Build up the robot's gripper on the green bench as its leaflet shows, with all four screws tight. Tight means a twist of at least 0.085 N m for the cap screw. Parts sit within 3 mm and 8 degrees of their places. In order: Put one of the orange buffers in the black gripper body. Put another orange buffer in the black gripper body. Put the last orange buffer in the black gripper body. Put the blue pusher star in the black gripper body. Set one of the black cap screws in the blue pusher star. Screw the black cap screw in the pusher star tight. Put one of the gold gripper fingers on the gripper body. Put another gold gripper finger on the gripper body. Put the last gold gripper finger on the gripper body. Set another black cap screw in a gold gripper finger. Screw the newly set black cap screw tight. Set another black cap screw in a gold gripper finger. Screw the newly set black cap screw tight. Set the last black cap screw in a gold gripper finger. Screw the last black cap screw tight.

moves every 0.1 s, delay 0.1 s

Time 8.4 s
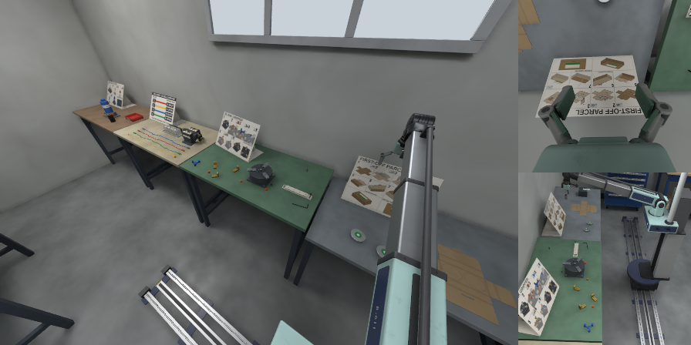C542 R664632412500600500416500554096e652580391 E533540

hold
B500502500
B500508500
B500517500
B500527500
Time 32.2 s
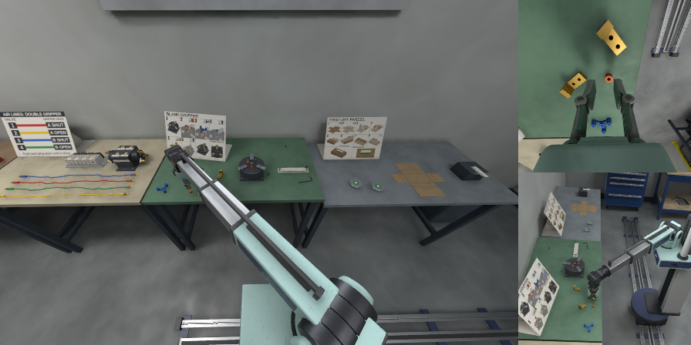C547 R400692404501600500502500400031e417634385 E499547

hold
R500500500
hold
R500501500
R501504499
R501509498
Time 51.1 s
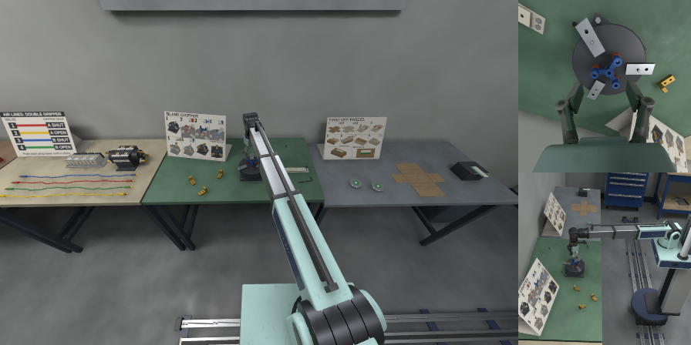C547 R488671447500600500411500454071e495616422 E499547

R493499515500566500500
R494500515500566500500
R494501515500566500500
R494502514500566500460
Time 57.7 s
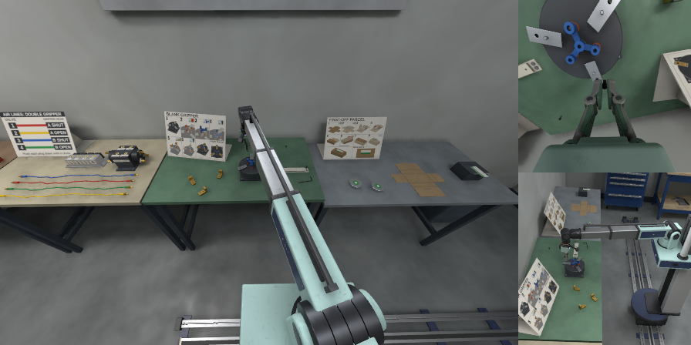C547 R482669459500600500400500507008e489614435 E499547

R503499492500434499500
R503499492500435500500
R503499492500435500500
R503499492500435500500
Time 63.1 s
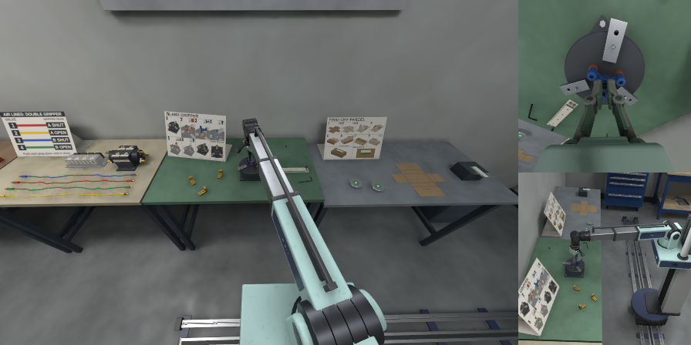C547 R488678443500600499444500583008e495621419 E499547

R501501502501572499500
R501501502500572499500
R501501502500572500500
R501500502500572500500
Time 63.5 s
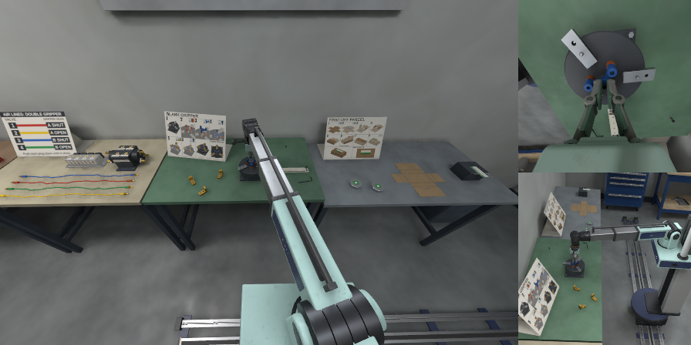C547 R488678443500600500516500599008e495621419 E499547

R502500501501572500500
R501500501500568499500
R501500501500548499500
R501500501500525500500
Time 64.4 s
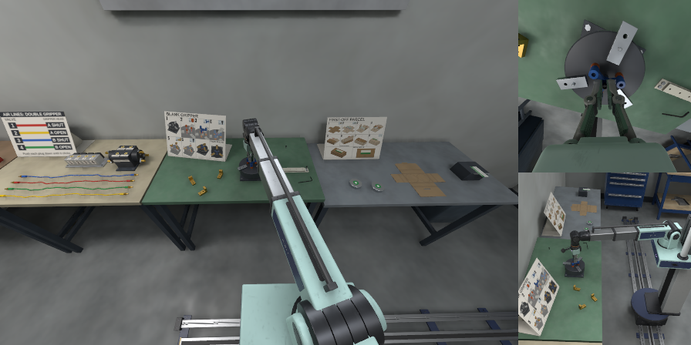C547 R488678443499600500590501544008e495621419 E499547

hold
hold
hold
R500498499
R500495498500496500500
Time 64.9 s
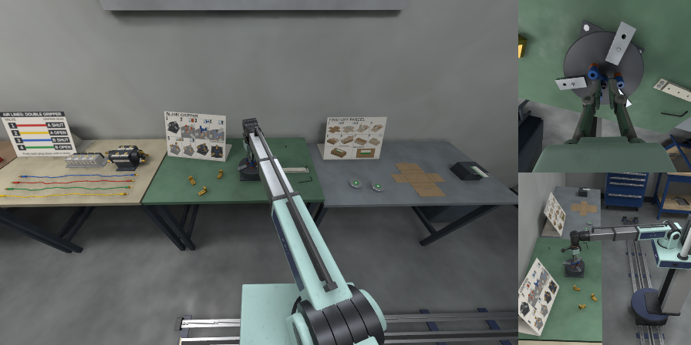C547 R488678443500600500590500544013e495621420 E499547

R500495498500475500500
R500497499500452500500
R500500500500435500500
R500500500500429500500
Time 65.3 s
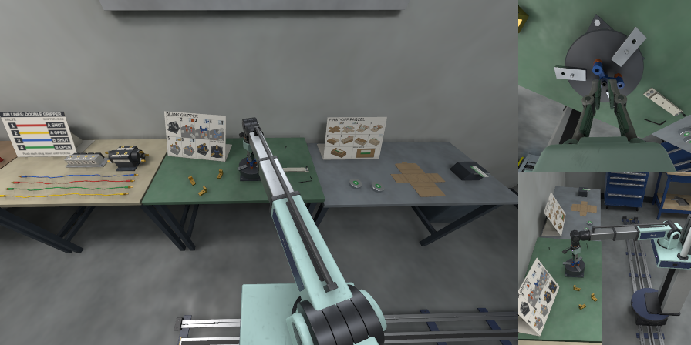C547 R488676443500600500570500571013e495620419 E499547

R500500500500428500500
R500500500500427500500
R500500500500427500500
R500500500500427500500
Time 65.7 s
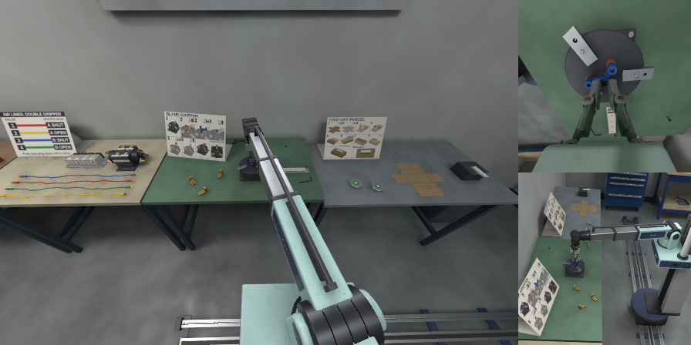C547 R488676443500600500491500600013e495620419 E499547

R500500500500427500500
R500500500499427500500
R500500500499427500500
R500500500500427500500
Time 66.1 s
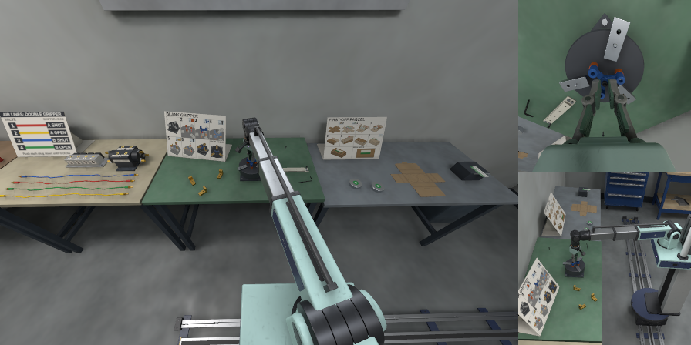C547 R488676443500600500418500557013e495620419 E499547

R500500500500427500500
R500500500500427500500
R500500500500427500500
R499500500500427500500
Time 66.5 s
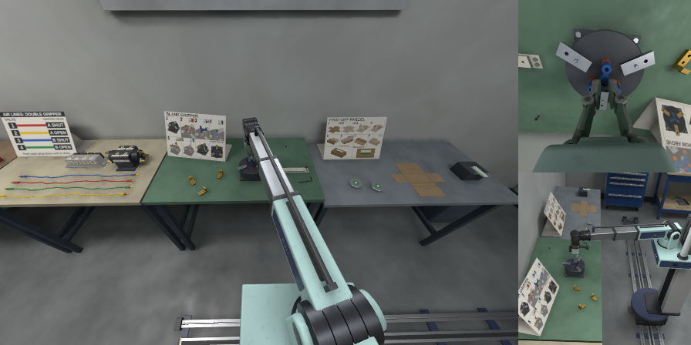C547 R488676443500600500403500474013e495620419 E499547

R500500500500427500500
R500500500500427500500
R500500500500427500500
R500500500500428500500
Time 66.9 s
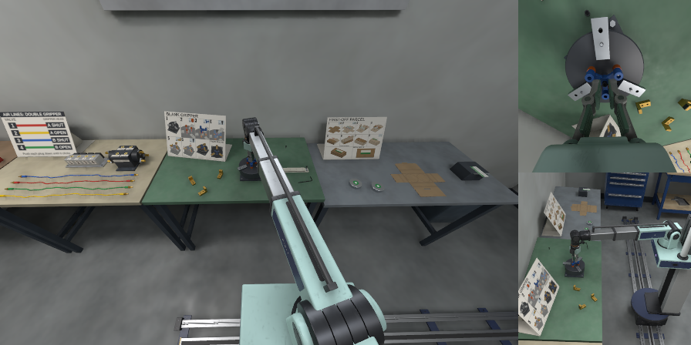C547 R488676443500600500468500405013e495620419 E499547

R500500500500428500500
R500500500500427500500
R500500500500427500500
R500500500501431500500
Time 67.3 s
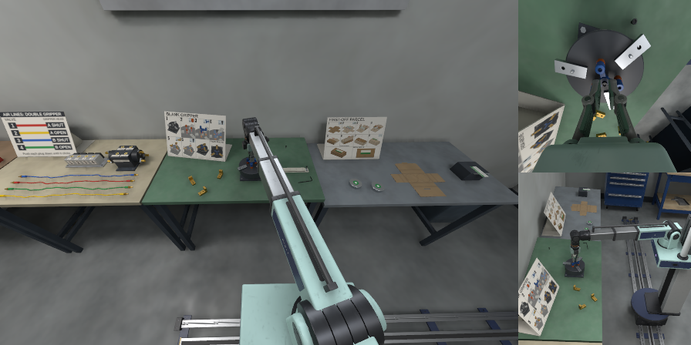C547 R488676443500600500542500409013e495620419 E499547

R500502500501451500500
R500504500
R500504500500492500500
hold
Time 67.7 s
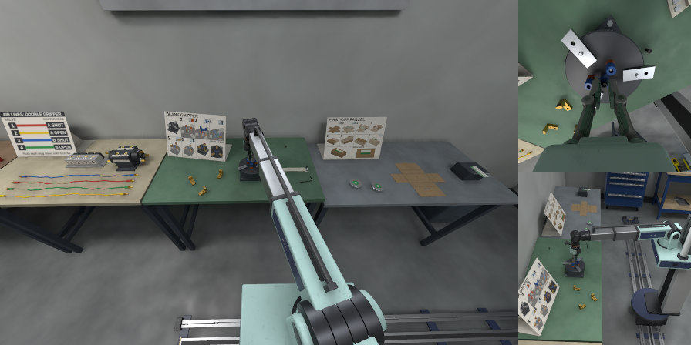C547 R488677443500600500583500444013e495621419 E499547

hold
hold
R500500500500500500494
hold
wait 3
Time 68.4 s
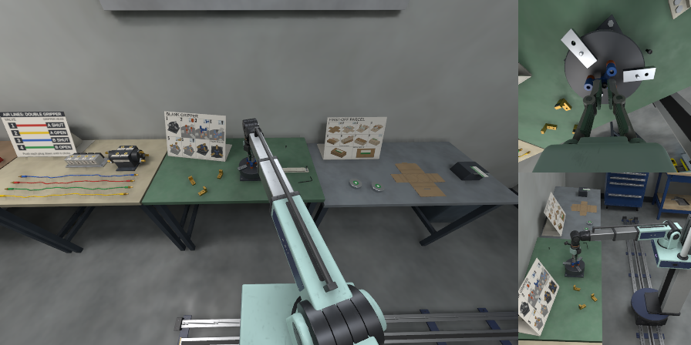C547 R488677443500600500583500445008e495621419 E499547

hold
R500500500500514500497
R500500500500537500500
R500500500500558500500
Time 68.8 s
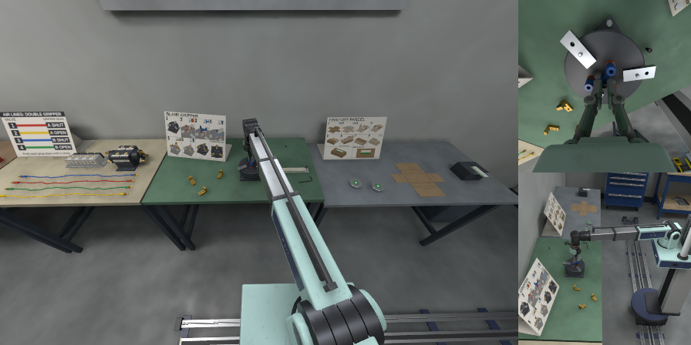C547 R488677443500600500574500432008e495621419 E499547

R500500500500569500500
R500500500500572500500
R500500500500573500500
R500500500500573500500
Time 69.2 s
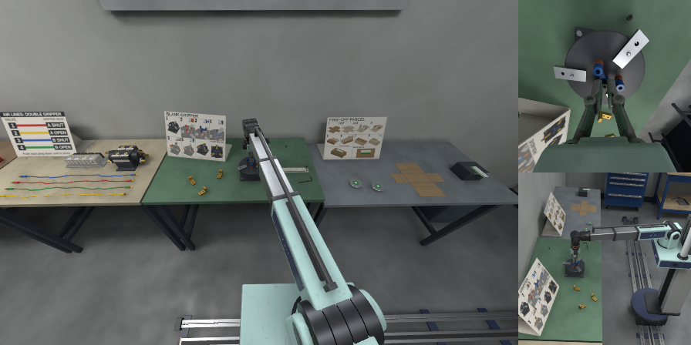C547 R488677443500600500510500401008e495621419 E499547

R500500500500573500500
R500500500500573500500
R500500500500573500500
R500500500500573500500
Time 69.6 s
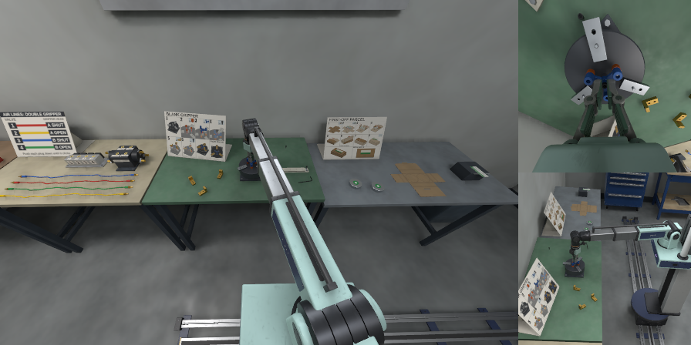C547 R488678443500600500423500436008e495621419 E499547

R500500500500573500500
R500500500500573500500
R500500500500573500500
R500500500501573500500
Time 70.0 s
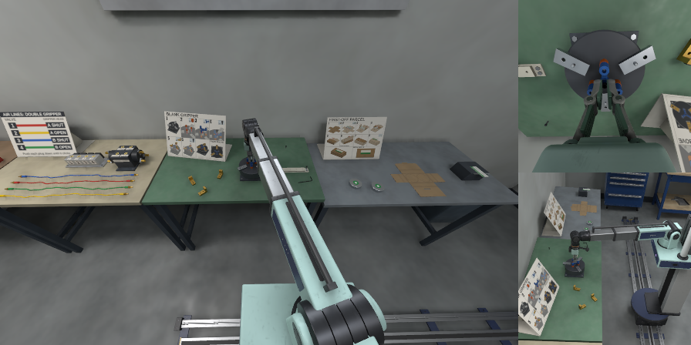C547 R488678443500600500402500518008e495621419 E499547

R500500500501573500500
R500500500501573500500
R500500500500573500500
R500500500500573500500
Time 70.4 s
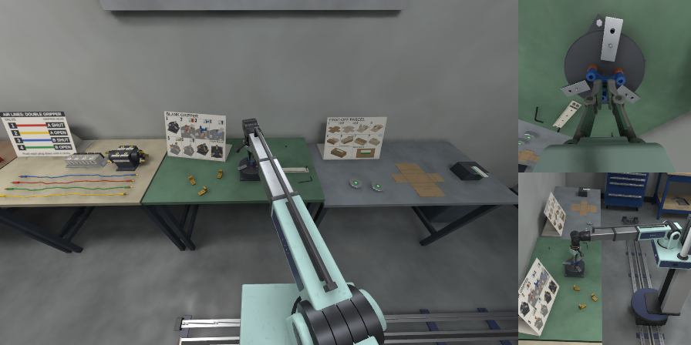C547 R488678443500600500451500587008e495621419 E499547

R500500500500573500500
R501500500500573500500
R501500500500573500500
R501500500501573500500
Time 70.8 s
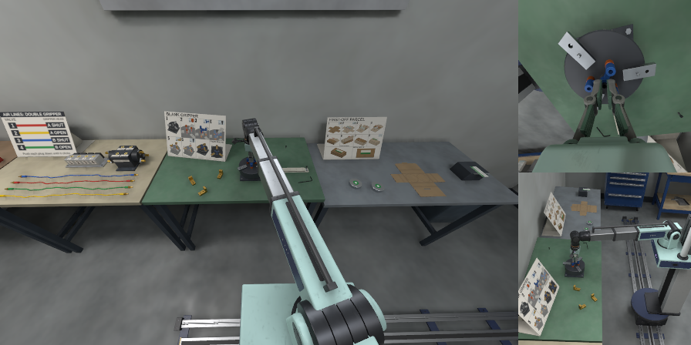C547 R487676442500600500537500593008e494620418 E499547

R500500500501573500500
R500500500500560500500
R500500500500536500500
R500500500500515500500
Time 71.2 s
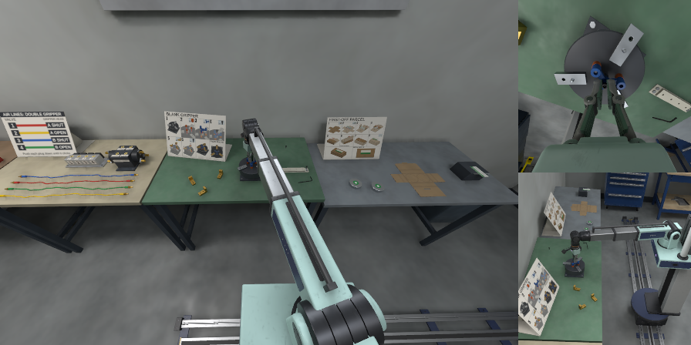C547 R488678443500600500589500546008e495621419 E499547

hold
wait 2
R500500500500500500505
hold
hold
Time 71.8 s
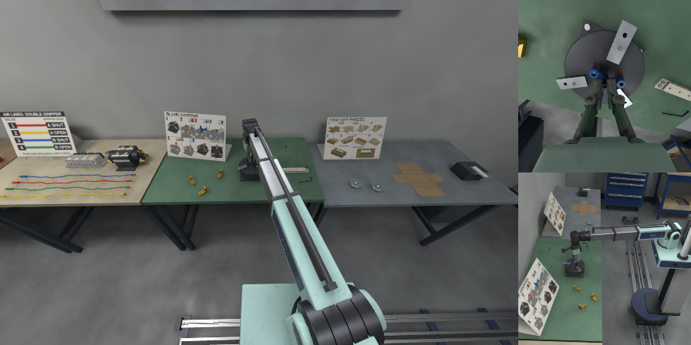C547 R488678443500600500590500543008e495621419 E499547

hold
R500499500
R500496500
R500495500500487500500
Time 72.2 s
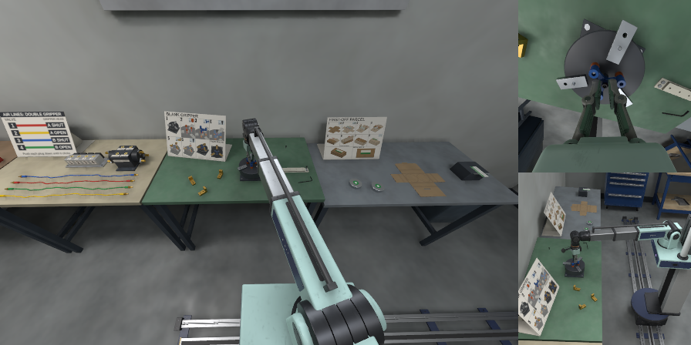C547 R488678443500600500590500543013e495621419 E499547

R500496500500463500500
R500499500500442500500
R500500500500431500500
R500500500500428500500
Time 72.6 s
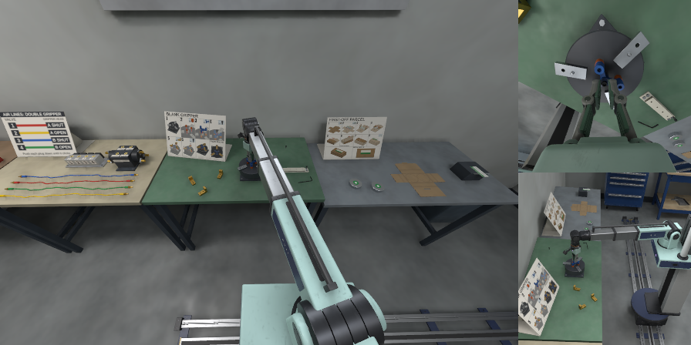C547 R488676443500600500563500578013e495620419 E499547

R500500500500427500500
R500500500500427500500
R500500500500427500500
R500500500500427500500
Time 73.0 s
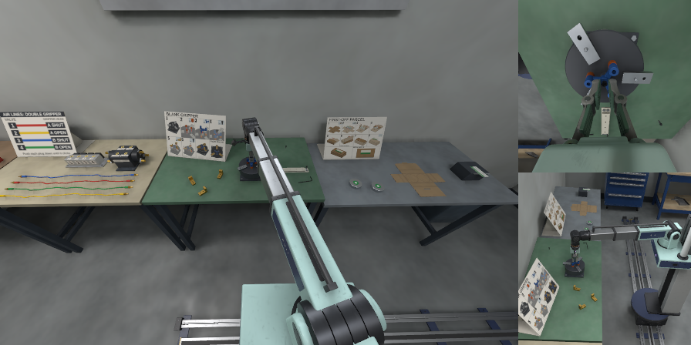C547 R488676443500600500470500595013e495620419 E499547

R500500500500427500500
R500500500500427500500
R500500500500427500500
R500500500500427500500
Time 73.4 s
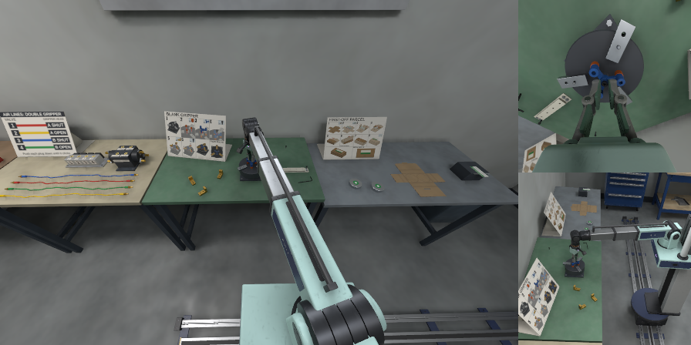C547 R488676443500600500408500538013e495620419 E499547

R500500500500427500500
R500500500500427499500
R500500500500427499500
R500500500500427499500
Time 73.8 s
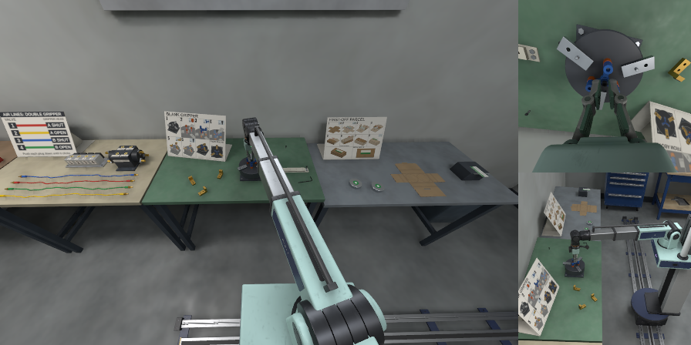C547 R488676443500600500411500454013e495620419 E499547

R500500500500427500500
R500500500500428500500
R500500500500428500500
R500500500500427500500
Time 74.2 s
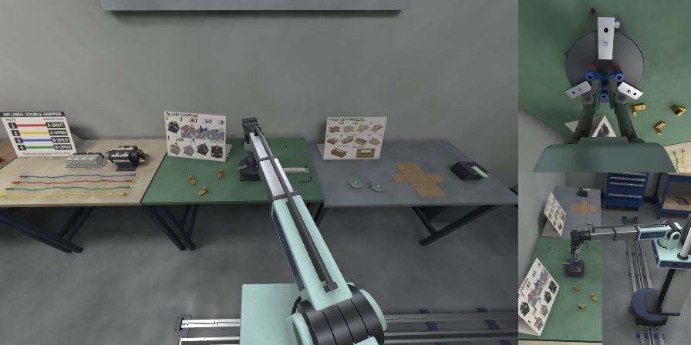C547 R488676443500600500468500405013e495620419 E499547

R500500500500427500500
R500500500500427500500
R500500500500427500500
R500502500500440500500
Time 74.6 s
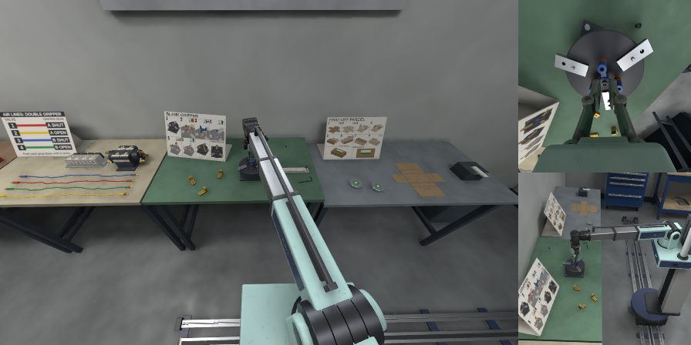C547 R488676443500600500552500414013e495620419 E499547

R500504500500463500500
R500505500
hold
hold
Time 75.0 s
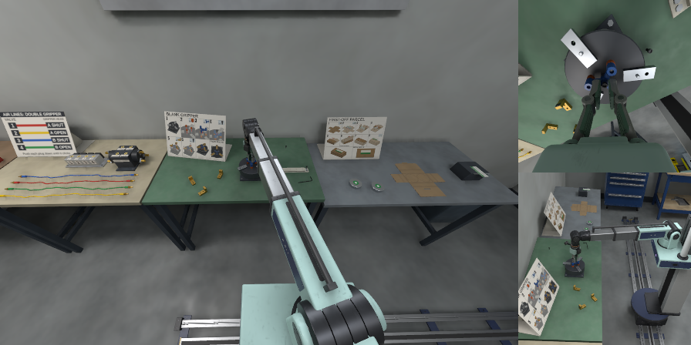C547 R488678443500600500583500444013e495621419 E499547

hold
R500500500500500500494
hold
hold
hold
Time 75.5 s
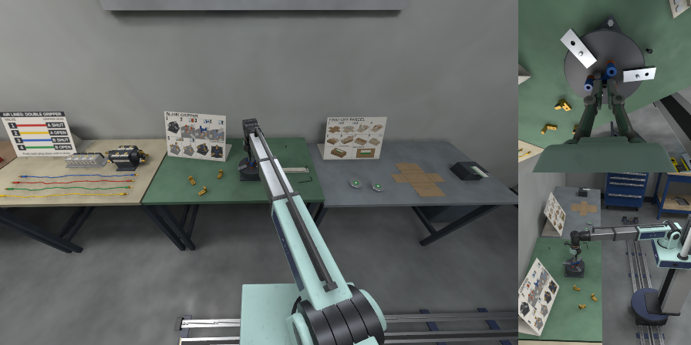C547 R488678443500600500583500444008e495621419 E499547

R500500500500504500500
R500500500500525500497
R500500500500548500500
R500500500500565500500
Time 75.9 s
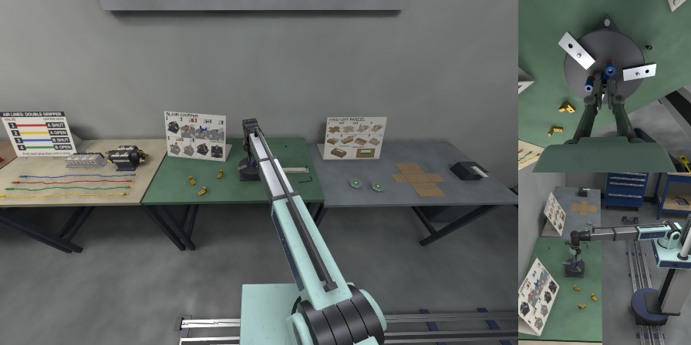C547 R488678443500600500574500432008e495621419 E499547

R500500500500571500500
R500500500500573500500
R500500500500573500500
R500500500500573500500
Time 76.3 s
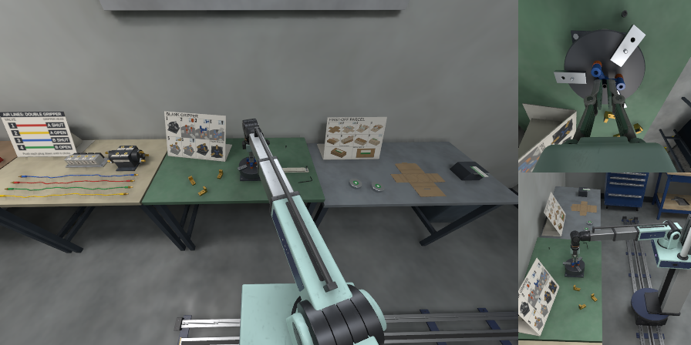C547 R488678443500600500488500401008e495621419 E499547

R500500500500573500500
R500500500500573500500
R500500500500573500500
R500500500500573500500
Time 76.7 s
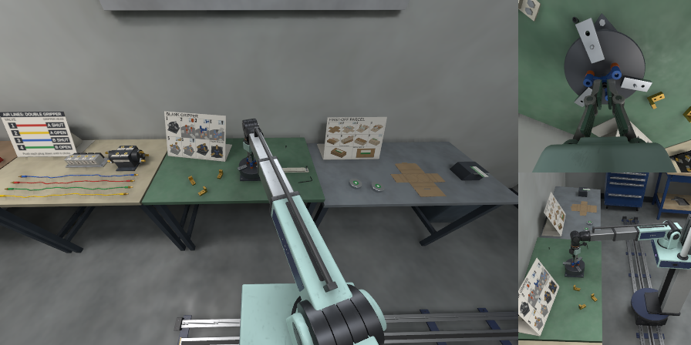C547 R488678443500600500423500437008e495621419 E499547

R500500500500573500500
R500500500500573500500
R500500500500573500500
R500500500500573500500
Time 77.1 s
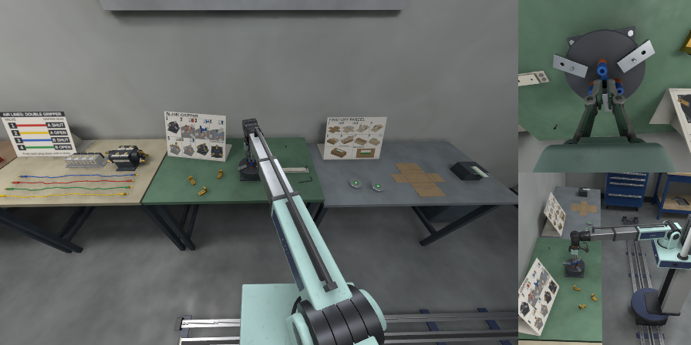C547 R488678443500600500402500519008e495621419 E499547

R500500500500572500500
R500500500500572500500
R500500500500573500500
R500500500501573500500
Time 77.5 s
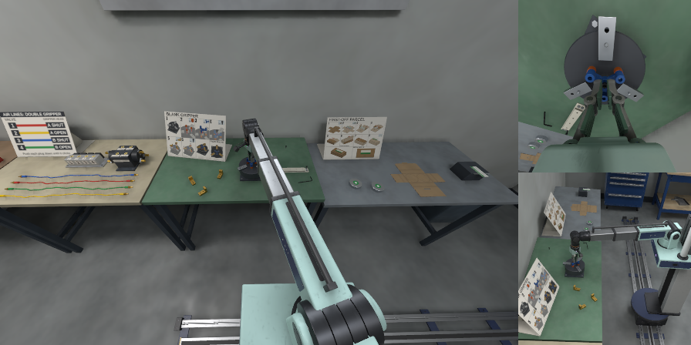C547 R488678443500600500451500587008e495621419 E499547

R500500500501573500500
R500500500500573500500
R500500500500573500500
R500500500500573500500
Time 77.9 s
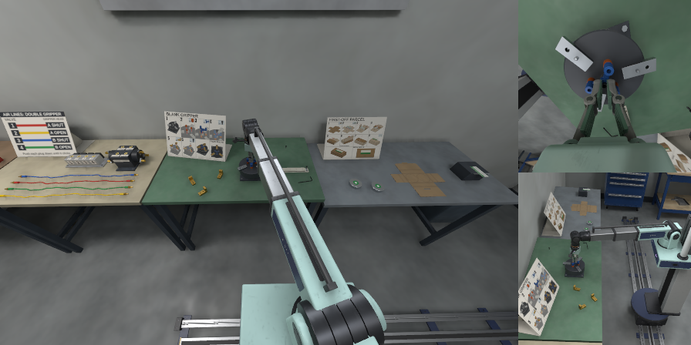C547 R488678443500600500545500589008e495621419 E499547

R500500500500569500500
R500500500500549500500
hold
hold
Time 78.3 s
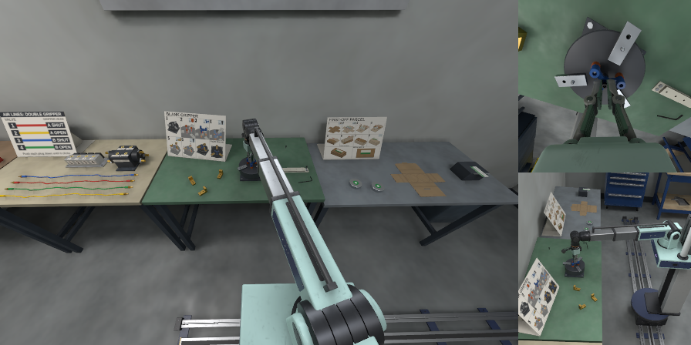C547 R488678443500600500589500546008e495622419 E499547

hold
hold
R500500500500500500505
hold
hold
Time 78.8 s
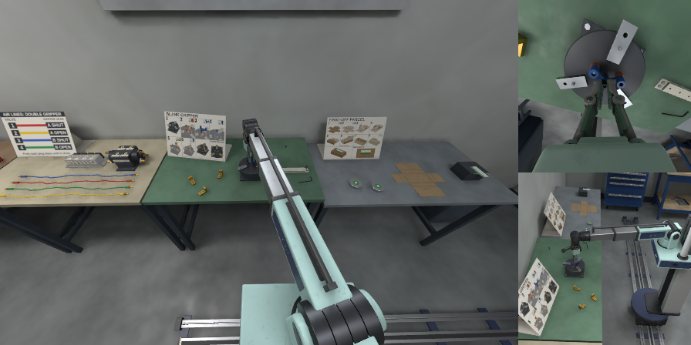C547 R488678443500600500590500544012e495622419 E499547

hold
R500499500
R500496500
R500494500500487500500
R500496500500464500500
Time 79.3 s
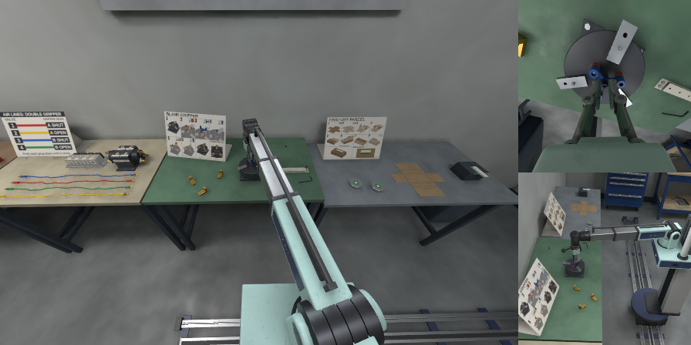C547 R488677443500600500590500544013e495621419 E499547

R500498500500443500500
R500500500500431500500
R500500500500428500500
R500500500500427500500
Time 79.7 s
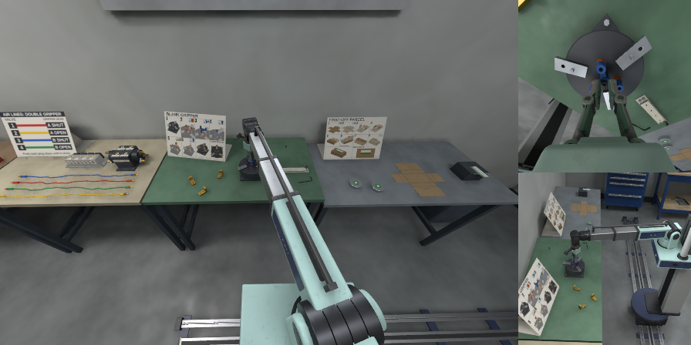C547 R487675442500600500546500589013e494619418 E499547

R500500500500427500500
R500500500500427500500
R500500500500427500500
R500500500500427500500
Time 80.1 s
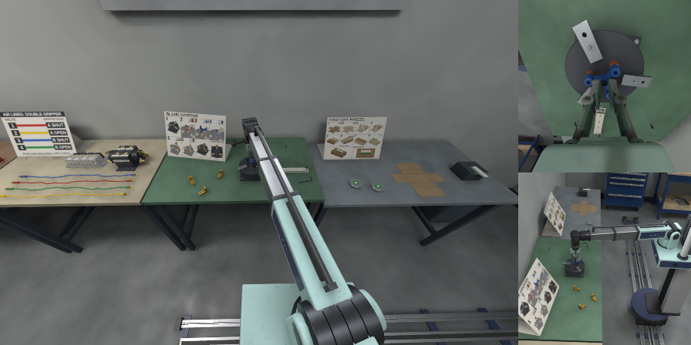C547 R488676443500600500460500592013e495620419 E499547

R500500500500427500500
R500500500500427500500
R500500500500427500500
R500500500500427500500
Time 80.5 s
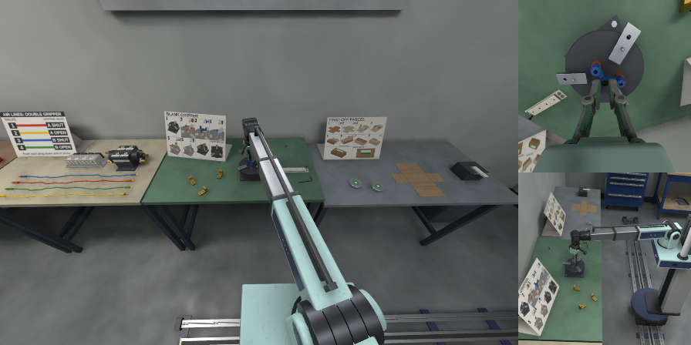C547 R488676443500600500404500528013e495620419 E499547

R500500500500427500500
R500500500500427500500
R500500500500427499500
R500500500500427499500
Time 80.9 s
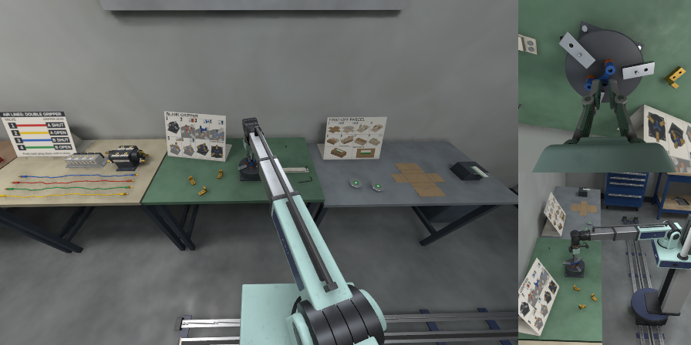C547 R488676443500600500411500454013e495620419 E499547

R500500500500427500500
R500500500500428500500
R500500500500428500500
R500500500500427500500
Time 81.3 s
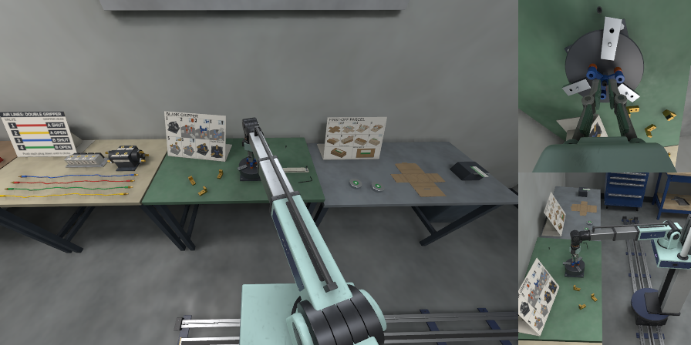C547 R488676443500600500489500401013e495620419 E499547

R500500500500427500500
R500500500500427500500
R500502500500440500500
R500505500500463500500
